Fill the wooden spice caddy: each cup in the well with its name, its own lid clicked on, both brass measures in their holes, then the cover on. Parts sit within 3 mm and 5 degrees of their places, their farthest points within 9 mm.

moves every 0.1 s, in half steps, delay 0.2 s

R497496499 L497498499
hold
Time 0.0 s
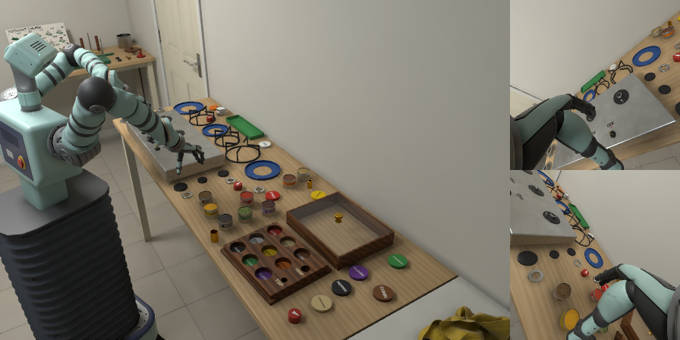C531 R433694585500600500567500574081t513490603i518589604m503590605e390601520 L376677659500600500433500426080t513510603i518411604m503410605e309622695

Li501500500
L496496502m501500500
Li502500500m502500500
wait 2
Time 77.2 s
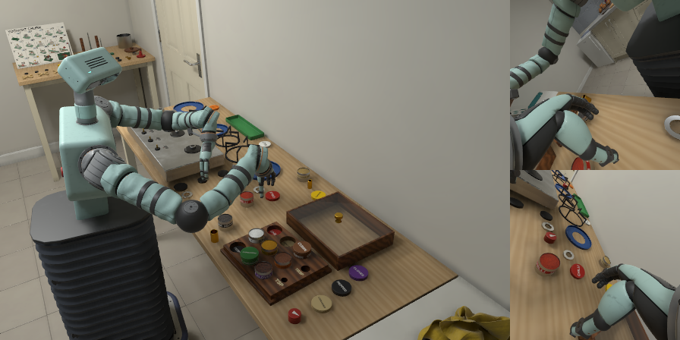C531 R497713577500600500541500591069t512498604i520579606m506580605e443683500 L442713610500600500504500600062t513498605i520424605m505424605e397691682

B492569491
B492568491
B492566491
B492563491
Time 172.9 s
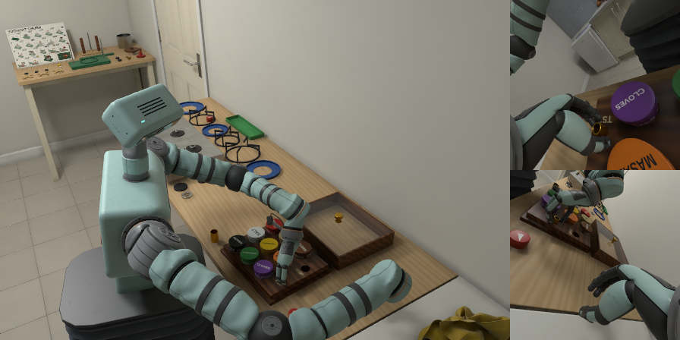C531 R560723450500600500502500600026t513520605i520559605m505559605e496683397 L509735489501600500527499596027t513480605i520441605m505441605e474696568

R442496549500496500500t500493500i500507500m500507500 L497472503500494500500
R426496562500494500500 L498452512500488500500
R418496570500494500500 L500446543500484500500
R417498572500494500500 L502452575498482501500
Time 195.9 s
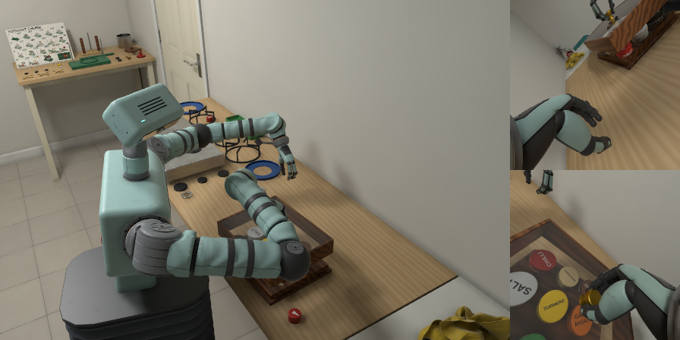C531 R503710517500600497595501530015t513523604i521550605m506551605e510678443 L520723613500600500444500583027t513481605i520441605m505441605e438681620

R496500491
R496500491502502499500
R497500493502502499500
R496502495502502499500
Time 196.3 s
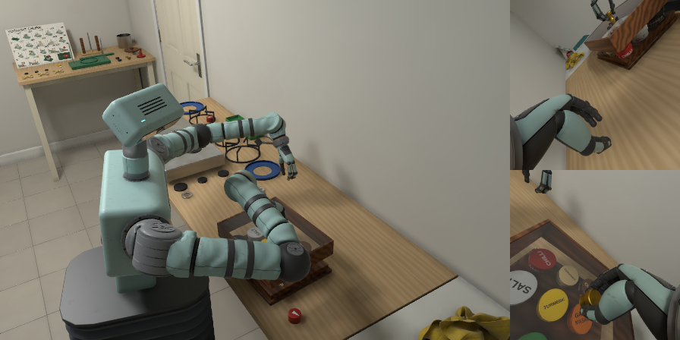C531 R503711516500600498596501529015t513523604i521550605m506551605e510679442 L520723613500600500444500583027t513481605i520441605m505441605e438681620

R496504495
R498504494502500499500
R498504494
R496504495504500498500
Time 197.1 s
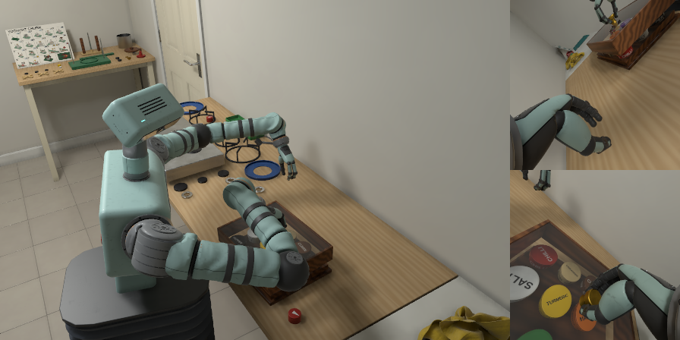C531 R502715515501600501596499528015t513523604i521550605m506551605e509683440 L520723613500600500444500583027t513481605i520441605m505441605e438681620

R498506496
R497506497502500499500
R497504497
R498500501
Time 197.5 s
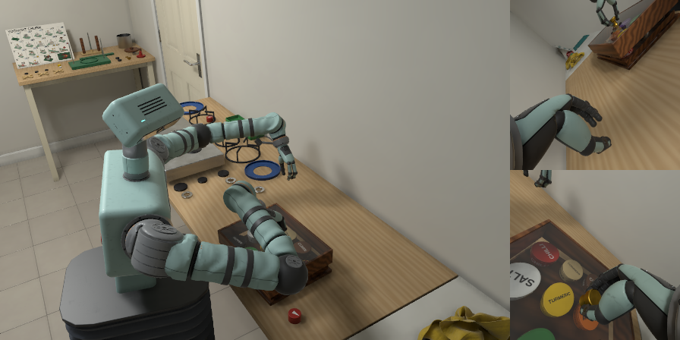C531 R502718515501600501596499528015t513523604i521550605m506551605e508685439 L520723613500600500444500583027t513481605i520441605m505441605e438681620

R500496504e496514506
R499496507e496512506
R500498504
R499498503
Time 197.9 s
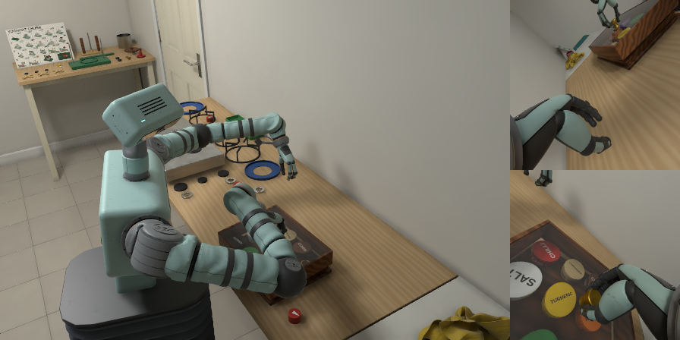C531 R502719515501600501596499528015t513523604i521550605m506551605e507688440 L520723613500600500444500583027t513481605i520441605m505441605e438681620

R498502501498500501500
R499504498496500502500
R499504498496500502500
R498504501
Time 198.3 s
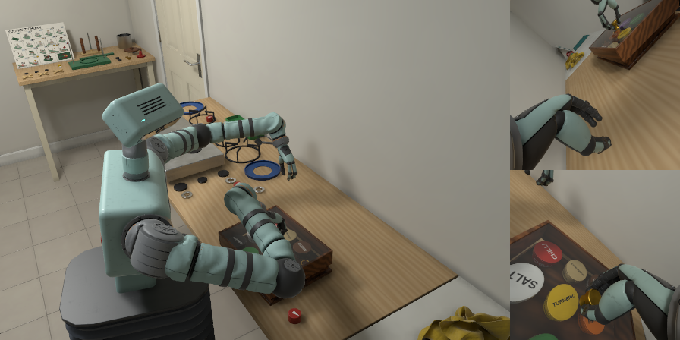C531 R503720517501600500596499528015t513523604i521550605m506551605e507689441 L520723613500600500444500583027t513481605i520441605m505441605e438681620

R498504501498500501500
R497504499496500502500
R498504496496500502500
R498506496496500502500t502507498m500498500
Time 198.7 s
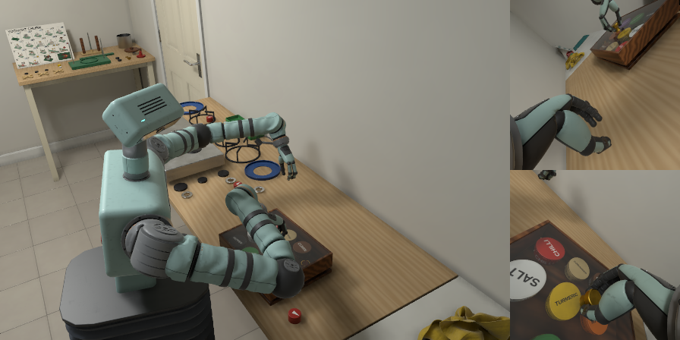C531 R503723517500600498596501528015t513523604i521550605m506551605e506690442 L520723613500600500444500583027t513481605i520441605m505441605e438681620

R498504496t501503499i499498499m500499500
R498500496t500499500i500501500m500501500
Rt500499500
Rt500498500i500502500m500503500
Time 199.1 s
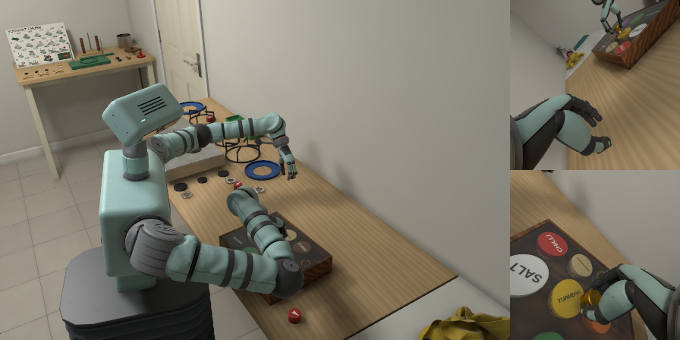C531 R503725517498600495596503528015t513522604i520550605m506550605e506691442 L520723613500600500444500583027t513481605i520441605m505441605e438681620

Rt500498500i500502500m500503500
Rt500495500i500505500m500506500
Rt500491500i500513500m500512500
Rm500511500
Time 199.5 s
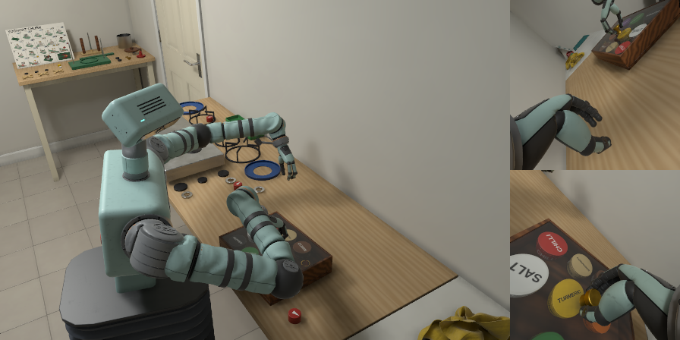C531 R503725517498600495596503528020t513520604i521553605m506553605e506691442 L520723613500600500444500583027t513481605i520441605m505441605e438681620

Rt500496500
hold
hold
hold
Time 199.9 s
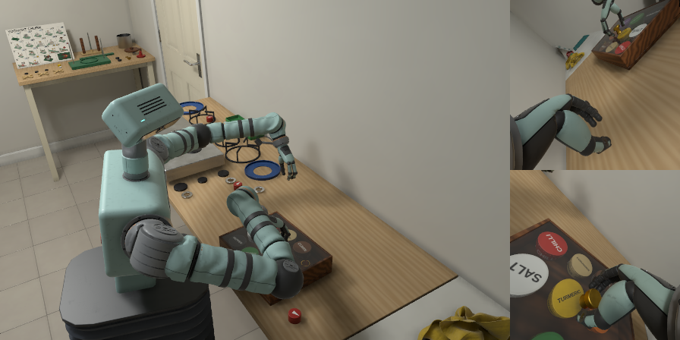C531 R503725517498600495596503528039t513513604i521565605m506564605e506691442 L520723613500600500444500583027t513481605i520441605m505441605e438681620

R497484499
R497462499
R500438494
R501416487502500499500m500501500
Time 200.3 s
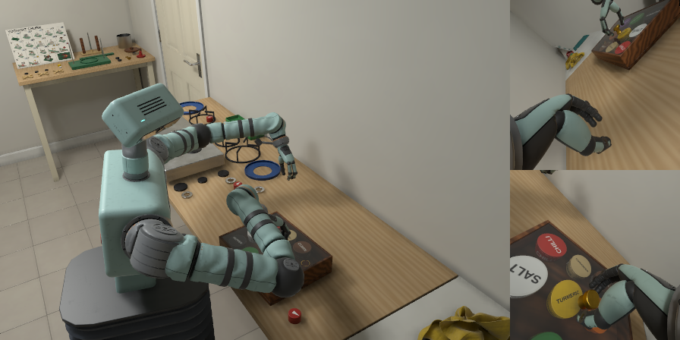C531 R503723517498600495596503528040t513513604i521566605m506565605e506690442 L520723613500600500444500583027t513481605i520441605m505441605e438681620

R504414466t500494500i499506500m500506500e517438472
R511430437504500498500t500490500i499510500m500510500
R517456415
R521482403503500501500i500505500e485512398
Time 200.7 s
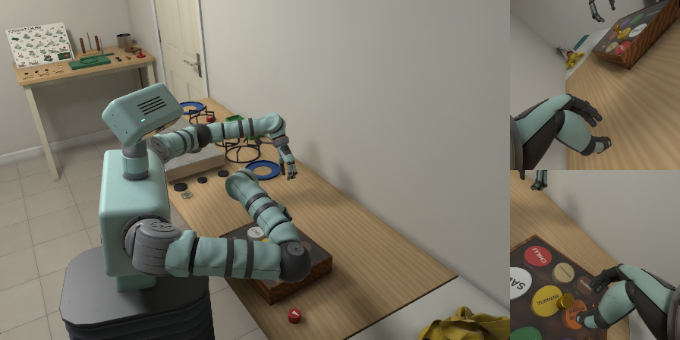C531 R504706512499600497596502528045t513511604i520568606m506568605e510676440 L520723613500600500444500583027t513481605i520441605m505441605e438681620

R519494413502500499500e477528406
R514498434502502499500e477524427
R508498460
hold
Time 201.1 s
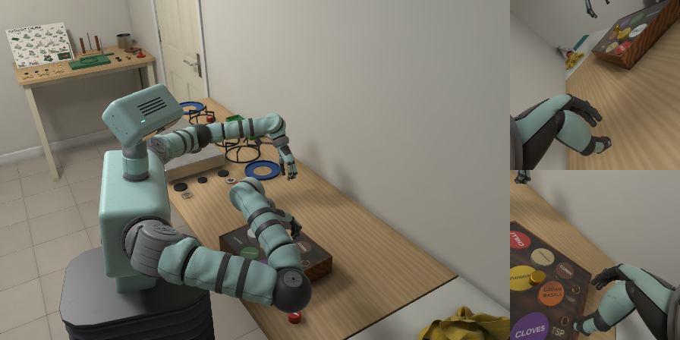C531 R508702493500600500596500529059t513503604i520575606m506575605e508676419 L520723613500600500444500583027t513481605i520441605m505441605e438681620

hold
hold
hold
R498498496
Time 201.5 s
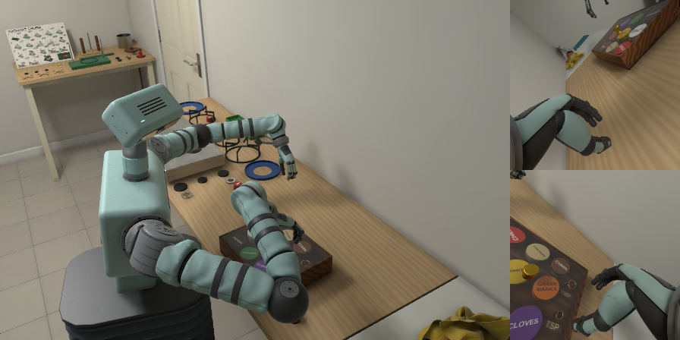C531 R509703490500600500596500528060t513503604i520575606m506575605e506677413 L520723613500600500444500583027t513481605i520441605m505441605e438681620

hold
hold
hold
hold
hold
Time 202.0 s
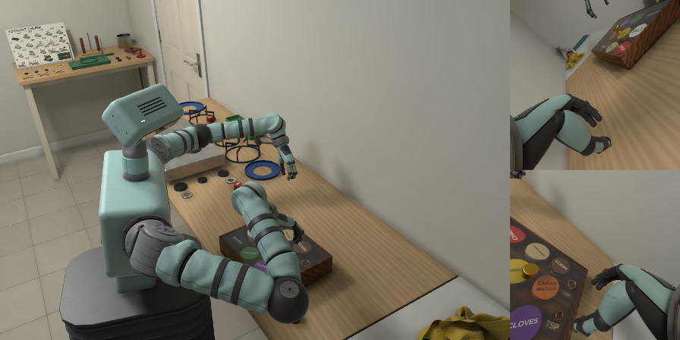C531 R509703490500600500596500528060t513503604i520575606m506575605e506677413 L520723613500600500444500583027t513481605i520441605m505441605e438681620

hold
hold
hold
hold
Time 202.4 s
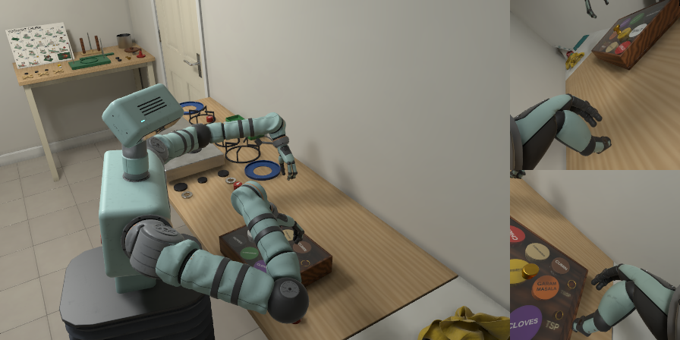C531 R509703490500600500596500528060t513503604i520575606m506575605e506677413 L520723613500600500444500583027t513481605i520441605m505441605e438681620

hold
hold
hold
hold
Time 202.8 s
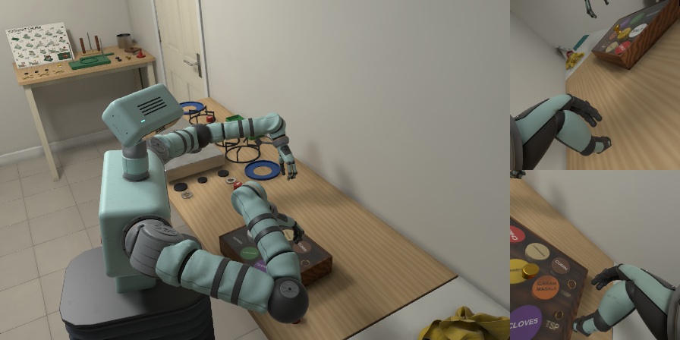C531 R509703490500600500596500528060t513503604i520575606m506575605e506677413 L520723613500600500444500583027t513481605i520441605m505441605e438681620

done
